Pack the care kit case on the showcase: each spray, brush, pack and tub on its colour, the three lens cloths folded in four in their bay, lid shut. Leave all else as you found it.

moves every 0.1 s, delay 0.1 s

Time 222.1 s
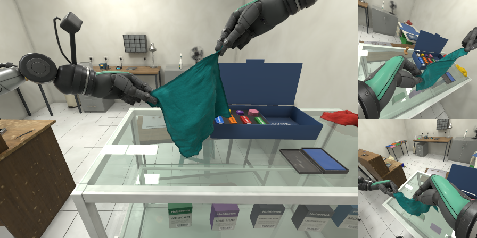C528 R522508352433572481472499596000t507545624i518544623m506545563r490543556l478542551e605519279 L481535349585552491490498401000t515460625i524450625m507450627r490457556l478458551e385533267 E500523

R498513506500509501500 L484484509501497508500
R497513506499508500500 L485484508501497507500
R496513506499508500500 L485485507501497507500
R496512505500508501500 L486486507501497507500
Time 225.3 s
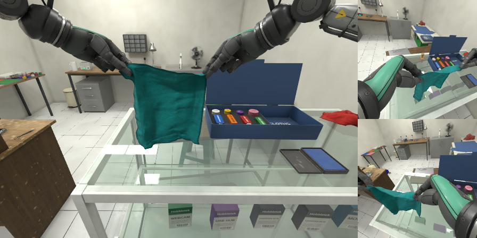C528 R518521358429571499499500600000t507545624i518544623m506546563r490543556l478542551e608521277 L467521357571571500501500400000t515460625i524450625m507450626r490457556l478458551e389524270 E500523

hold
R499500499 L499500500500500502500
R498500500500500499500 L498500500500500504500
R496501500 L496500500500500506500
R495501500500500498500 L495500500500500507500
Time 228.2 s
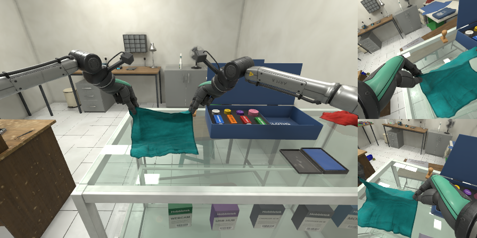C528 R511562388450586498499502600000t507545624i518544623m506546563r490543556l478542551e585530295 L459563388531595499501498400000t515460625i524450625m507450626r490457556l478458551e407529288 E500523

R500516521497500500500 L500516522497500500500
R501515521497501500500 L501515521497500500500
R500514519497501500500 L501512518497499500500
R500510515498500500500 L500511515498499500500
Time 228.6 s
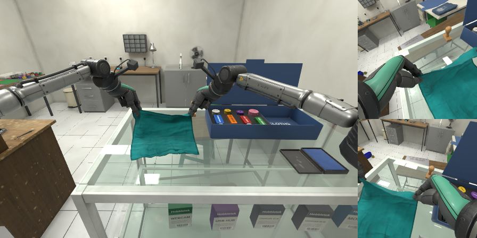C528 R510568397449586494499507600000t507545624i518544623m506546563r490543556l478542551e574534299 L459570396531595494501493400000t515460625i524450625m507450626r490457556l478458551e418532294 E500523

R500507511498500499500 L500507512499500501500
R500505508 L500505508499500501500
L500502504
hold
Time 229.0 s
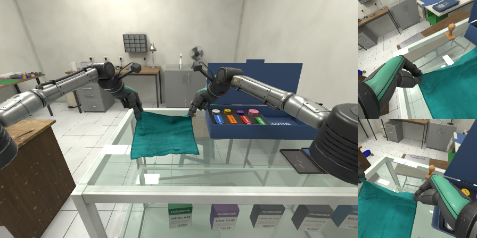C528 R510571400450586492499509600000t507545624i518544623m506546563r490543556l478542551e567535301 L459573400531595492501491400000t515460625i524450626m507450626r490457556l478458551e426534297 E500523

L500499500500500500500
hold
hold
hold
hold
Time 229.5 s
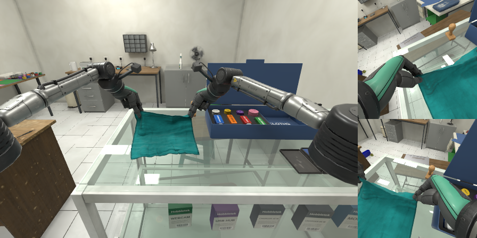C528 R510571400450586492499509600000t507545624i518544623m506546563r490543556l478542551e567535301 L459573400531595492501491400000t515460625i524450626m507450626r490457556l478458551e426534297 E500523

R500499497501500500500 L500498496501500500500
R501498493502499500500 L501497492502499500500
R502497489503499501500 L501497487503499500500e473494489
R502496486504499501500 L501496483504499500500e469494486
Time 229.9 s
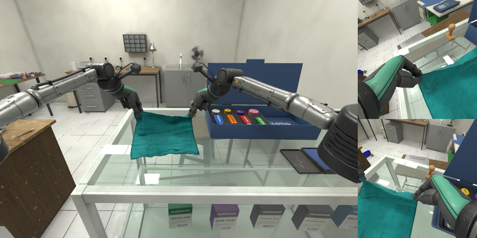C528 R511570397450586495498505600000t507545624i518544623m506546563r490543556l478542551e573535300 L459572397531595496502495400000t515460625i524450625m507450626r490457556l478458551e419533295 E500523

R502497482505499500500 L501497479505499500500
R502498479506498500500 L502498476506498500500
R502498478507498500500 L502499475507498500500
R502500478507498500500e528493486 L503500475507499500500
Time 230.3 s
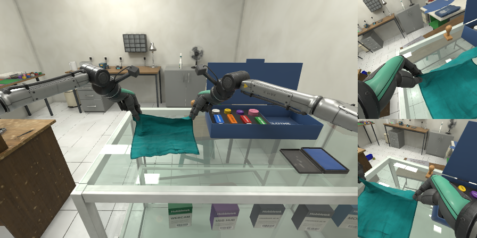C528 R512569390450587501496497600000t507545624i518544623m506546563r490543556l478542551e587534295 L460571388530595504505503400000t515460625i524450625m507450626r490457556l478458551e405531287 E500523

R502502478507498500500e526496486 L503502475507499500500
R502504478507498500500e524498486 L503504475508498500500
R502509477507499499500 L503508475508498500500
R502508478508499499500 L503507476508498500500
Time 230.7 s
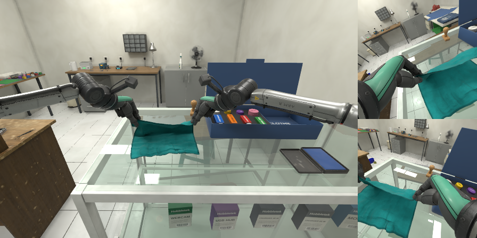C528 R513572380450586511494484599000t507545624i518544623m506546563r490543556l478542551e597532289 L461573377530594518507517402000t515460625i524450625m507450626r490457556l478458551e395531279 E500523

R502511478508499499500 L502511476507498501500
R502512479508499499500 L502511478508498501500
R502512480508499499500 L503512479508498501500
R502514481508499498500 L502514480508499500500e489507487
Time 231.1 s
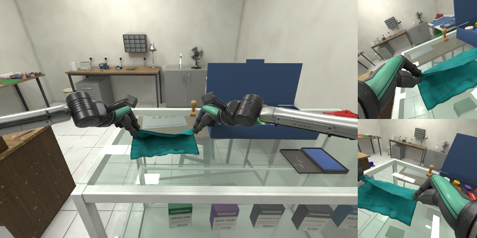C528 R514577372451585521493473596000t507545624i518544623m506546563r490543556l478542551e604535284 L463578368528591530510528405000t515460625i524450625m507450626r490457556l478458551e389535273 E500523

R502515482508500498500 L502515481508499500500
R501517483508500499500 L502515482508499501500
R501517485508500499500 L502515485507499501500
R501515488507500499500 L501513488506500501500
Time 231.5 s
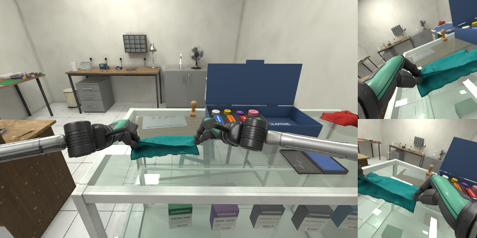C528 R515583366452583529492463592000t507545624i518544623m506546563r490543556l478542551e609543280 L463583363527588539511538408000t515460625i524450625m507450626r490457556l478458551e386539269 E500523

R501511492505501500500 L501511491504500500500
R500509494503501500500 L501508494503500500500
L500504497502500500500
R500501499
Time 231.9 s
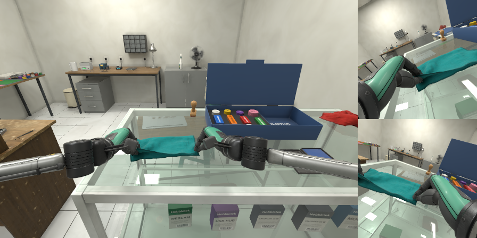C528 R515586363453581534493458590000t507545624i518544623m506546563r490543556l478542551e611547278 L464587360526586544511542410000t515460625i524450625m507450626r490457556l478458551e385542267 E500523

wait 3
Ri502487493 L500499499
Rt510511497i501495497m500499503r500499502l500499501 L500498498t501491496i499502499m499502497r500501502l500501501
R501499500t508494501i498510502m500500504r500499504l501498505 L500498498t501503498i500490501m500492498r500501504l501502505
Rt507485501i497519504m500498510r500496507 L500499498t500511499i500486500m500485500r500503507l501503506
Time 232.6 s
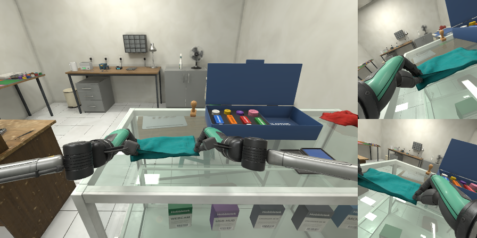C528 R515586363453581534493458591000t507546624i519542622m506545563r490543557l478541552e611547278 L464587359526586544510542410000t515460625i524449625m506449626r490458557l478459551e385542267 E500523

Rt508485501i496525504m500499506r500498508l500499504 Lt500513500i500486501m500485500r500502507l501501507
Rt511479501i495529504m500500506 Li500491500m500491501r500501505
Ri497515501m500500502l500500502 Li500497500r500500502
Rt501496500i499502500m500500502 Lt500501500r500500502l500500501
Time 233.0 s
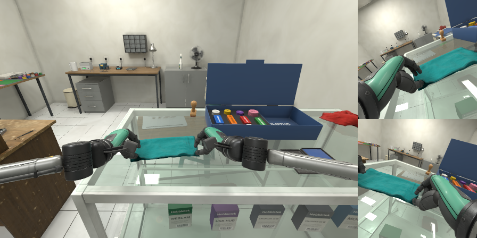C528 R515586363453581534493458591011t516529624i515567625m506544572r490540565l478539556e611547278 L464587359526586544511542410022t515472624i524435626m507434625r490460565l479461559e385542267 E500523

Ri500497500m500499501l500500502 Lr500500501
Rt498501501i501496500
Rm500500501
Rt498500500m500500501l501500501
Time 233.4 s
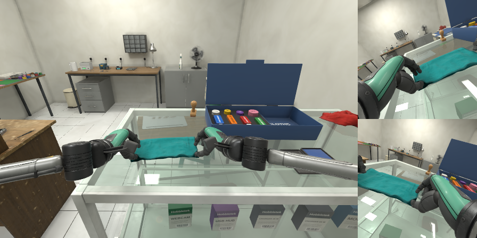C528 R515586363453581534493458591011t516528624i515566626m506543574r490540566l478539559e611547278 L464587359526586544511542410023t515472624i524435626m507434626r490460566l479461560e385542267 E500523

Rt498500500
hold
Rt498499500
R500501500
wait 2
R501500499t499492501i500505500 L500498497t500505500i500495499m500495499
R501499498t499487501i500509500 L500495495t500511500i500489499m500489499
R502497497t499485500 L499493492t500513500i500487500m500488500
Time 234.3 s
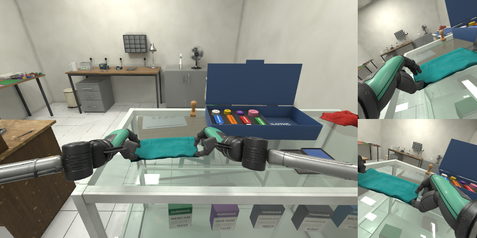C528 R515586363453581534493458591012t515528624i516568626m506543574r490540566l479539559e611546278 L463586358526586544511542410028t515475624i524432625m507431625r490460566l479461560e384542266 E500523

R502496496t498486500 L499492490
R503496495t498488500 L498489490499502501500
R504494494 L498488491498504502500
R505492493 L499488495497506502500
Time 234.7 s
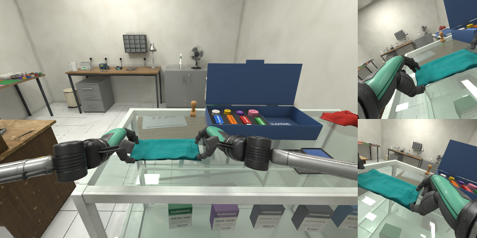C528 R516584362453581534493458591029t514514624i515575626m506543574r490540566l479539559e613546276 L463582354526587543509542410049t515485624i524421626m507421625r490460566l479461560e382540263 E500523

R505490493499500500500t500503500 L501489499496508503500
R506489495497501500500t501507500 L501489501495509503500
R507487498495501499500t501507500 L501489502495510503500
R506487499495501499500 L501488502495510504500
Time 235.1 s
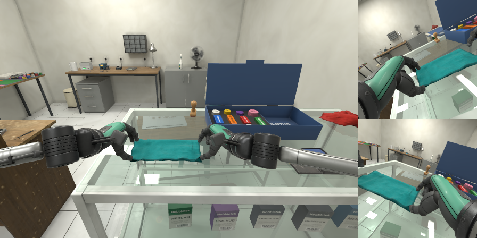C528 R519581359454582532494461592028t514516625i515575626m506543574r490540566l479539559e615542274 L463578354527590534496536407050t515486624i524421626m507421625r490460566l479461560e382537262 E500523

R506486500494502499500 L502487502494511504500e502487503
R507487500494502500500 L503488502495512504500e503486505
R507487500494502500500 L504489503496513504500
R508487500494502499500e500487499 L505493505497513505500
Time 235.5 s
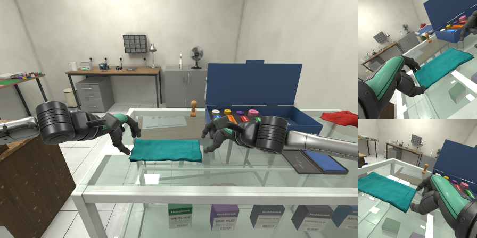C528 R522574359455586526496470595025t515519625i515575626m506543574r490540566l479539559e615538273 L464572354526594521477528407050t515486624i524421626m507421625r490460566l479461560e383532263 E500523

R509486500494502499500 L506495506498513504500
R511487500494503499500 L507498507499513504500
R512488500494503499500 L508498507500513504500
R514488500495503499500 L509500507500513504500
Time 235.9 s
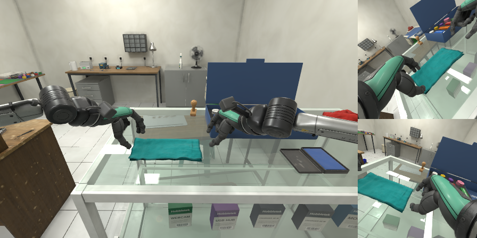C528 R527569358458588520500478598025t515519625i515575626m506543574r490540566l479539559e616533272 L467571357524596515458524413050t515486624i524421626m507421625r490460566l479461560e386530268 E500523

R516489500496503499500 L509500507500513504500
R516490500496504499500 L509500508500513504500
R517491500496504499500 L509500508500513504500
R517492500496504499500 L508500508500513504500
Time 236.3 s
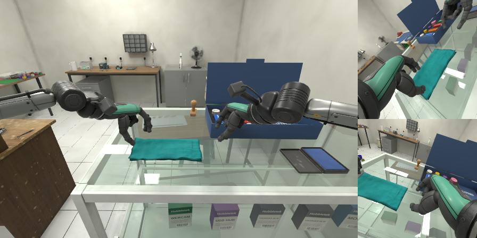C528 R534565358460590517505484599025t515519625i515575626m506543574r490540566l479539559e617531270 L471571360520597510441520422050t515486624i524421626m507421625r490460566l479461560e391530274 E500523

R517492500497503499500 L508499507500513504500e512499513
R517492500497503499500 L508500507500513504500
R518492500497504499500 L509499507500514504500
R518494499497504500500 L509501507500513504500
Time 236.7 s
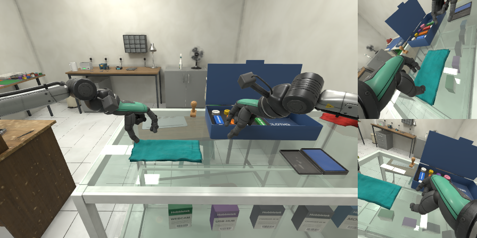C528 R541563359462591514510488599025t515519625i515575626m506543574r490540566l479539559e618531267 L474572364516599506425516435050t515486624i524421626m507421625r490460566l479461560e396532280 E500523

R517493500497503500500 L509500508500513504500
R517492500497503499500 L509500508500513504500
R517492500497504499500 L509500508500513504500
R517492499497504499500 L508499507500513504500
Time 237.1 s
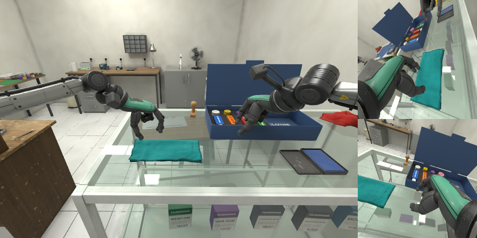C528 R548560359463592513514492599025t515519625i515575626m506543574r490540566l479539559e620530265 L477572366512599503415512449050t515486624i524421626m507421625r490460566l479461560e404533287 E500523

R517493499497503499500 L508499507500513504500
R517493500497503499500 L508500507500512504500
R516493500497503499500 L508500507500511504500
R514494500498503499500 L507499506500510504500
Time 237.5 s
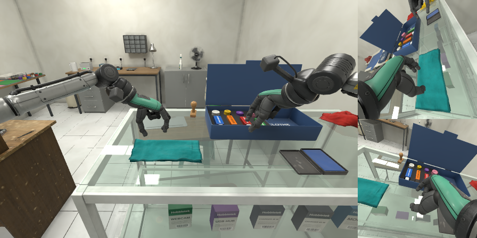C528 R555557359465593510519496598025t515519625i515575626m506543574r490540566l479539559e621530263 L480572369506600501406506465050t515486624i524421626m507421625r490460566l479461560e413534292 E500523

R512494500498503499500 L506499505500509503500
R510495499498502499500 L505500505500508503500
R509496499499502500500 L505500504501507502500
R508497500499502500500 L504500503501506502500
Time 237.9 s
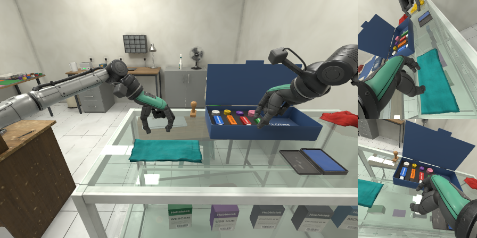C528 R560555359466594509522498597025t515519625i515575626m506543574r490540566l479539559e621530262 L483572372502600500402502478050t515486624i524421626m507421625r490460566l479461560e421534296 E500523

R506497500 L503499502500505501500
R504497500499501499500 L502499502500503501500
R503498500 L502500501500502501500
R502499500
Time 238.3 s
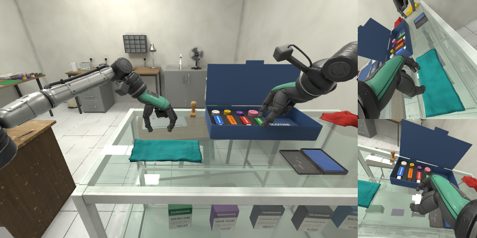C528 R562554359467594509524500597025t515519625i515575626m506543574r490540566l479539559e621529262 L484572373500600500401500484050t515486624i524421626m507421625r490460566l479461560e425534297 E500523

hold
L500499500
hold
hold
hold
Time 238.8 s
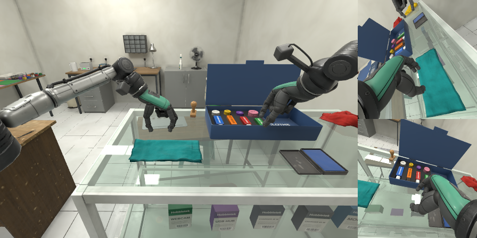C528 R563554359467594509524500597025t515519625i515575626m506543574r490540566l479539559e621530262 L484572373500600500401500485050t515486624i524421626m507421625r490460566l479461560e426533297 E500523

L501502499500501500500
L502504498500502500500
L502506498500503500500
L503508497500504500500
L504511496500504500500e501503502
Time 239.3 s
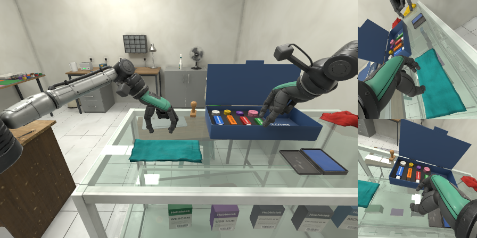C528 R563554359467594509524500597025t515519625i515575626m506543574r490540566l479539559e621530262 L485574372500600500401500488050t515486624i524421626m507421625r490460566l479461560e426535298 E500523

Re500498499 L505513495500505500500e501503501
L505516495500506500500e502506501
L506517495500506500500
L504519496500504500500
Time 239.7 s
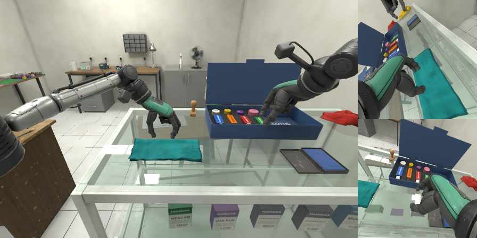C528 R563553359467594509524500597025t515519625i515575626m506543574r490540566l479539559e621528262 L487580370500600500400500496050t515486624i524421626m507421625r490460566l479461560e427537298 E500523

L503516497500503500500
L501514498
L501511499
L500509500
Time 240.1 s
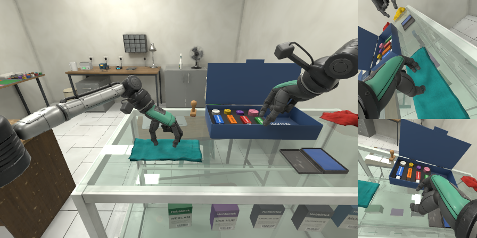C528 R563554359467594509524500597025t515519625i515575626m506543574r490540566l479539559e621528262 L488587369500600500400500500050t515486624i524421626m507421625r490460566l479461560e427540298 E500523

L500506500
hold
hold
hold
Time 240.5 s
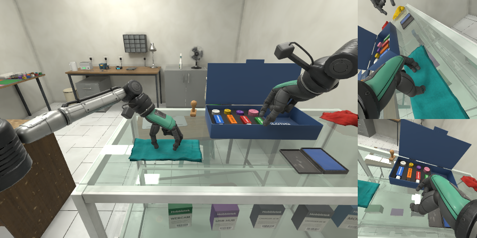C528 R563554359467594509524500597025t515519625i515575626m506543574r490540566l479539559e621528262 L488589369500600500400500500050t515486624i524421626m507421625r490460566l479461560e427541298 E500523

L500502500
L500504500
hold
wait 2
L499501500500500499500t500494500i500505500m500505500
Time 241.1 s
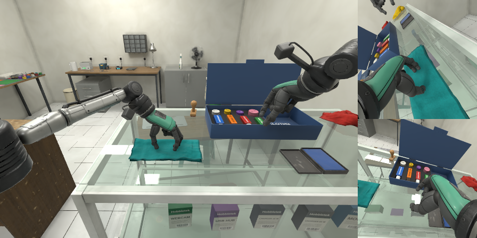C528 R563554359467594509524500597025t515519625i515575626m506543574r490540566l479539559e621528262 L488590369500600500400500500049t515486624i524421626m507421625r490460566l479461560e427541298 E500523

L499501500500500498500
Li500506500m500505500
Lt500496500i500506500m500505500
Lt500496500i500506500m500505500
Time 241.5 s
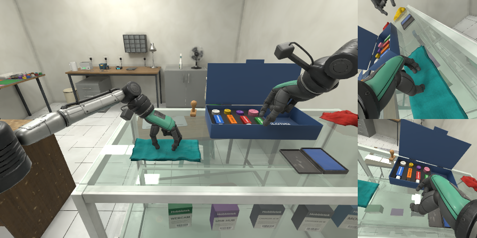C528 R563554359467594509524500597025t515519625i515575626m506543574r490540566l479539559e621528262 L488590369501600500400501500039t515481624i524427626m507427625r490460566l479461560e427541298 E500523

Li500506500m500505500
Lt500496500i499506500m500505500
Lt500496500i499506500m500505500
Lt500496500i500506500m500505500
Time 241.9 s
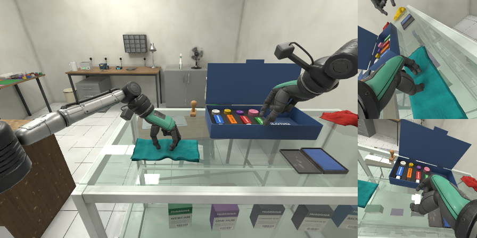C528 R563554359467594509524500597025t515519625i515575626m506543574r490540566l479539559e621528262 L488590369501600500400501500029t515478624i524434626m507433625r490460566l479461560e427541298 E500523

Lt500496500i500506500m500505500
Lt500495500i500506500m500505500
Lt500495500i500507500m500505500
Lt500495500i500507500m500505500
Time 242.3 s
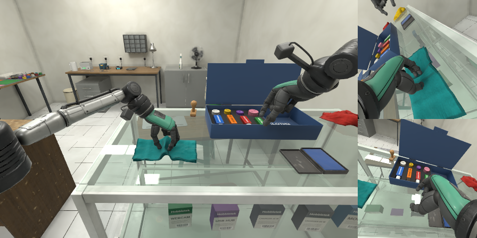C528 R563554359467594509524500597025t515519625i515575626m506543574r490540566l479539559e621528262 L488589369501600500400501500018t515473624i524441626m507439625r490460566l479461560e427541298 E500523

Lt500495500i500507499m500505500
Lt500495500i500507499m500505500
Lt500495500i500506499m500505500
Lt500495500i500505499m500505500
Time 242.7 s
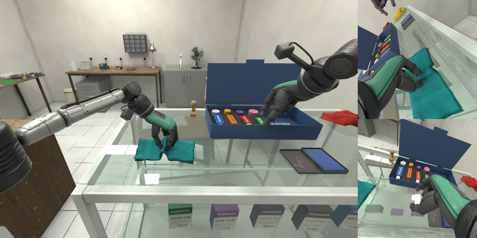C528 R563554359467594509524500597025t515519625i515575626m506543574r490540566l479539559e621528262 L488590369502600500400502500005t515468624i524449626m507446625r490460566l479461560e427541298 E500523

Lt500494500m500506500
Lt500493499m500506499
Lt501493498i498504498m499503498
Lt501486496i497506498m499506497r500499498l500500498
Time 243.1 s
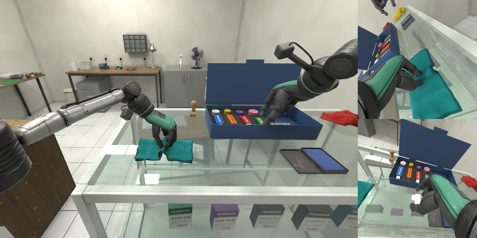C528 R563554359467594509524500597025t515519625i515575626m506543574r490540566l479539559e621528262 L488589369502600500400502500002t514467625i525451625m507449626r490460566l479461560e427541298 E500523

Lt502481494i497508497m498508496r500500497l501500497
Lt502481494i497509497m499509496r500500497
Lr500500497l501499497
Lr500500497
